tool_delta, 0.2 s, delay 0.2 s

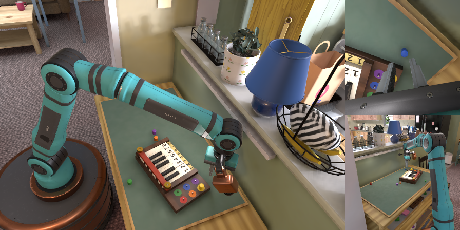R 209 786 517, 0 100 0, 95 0 -31, 29. Camera 863, 4 68 73, 100 -5 0

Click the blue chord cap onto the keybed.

R507507514500500481500
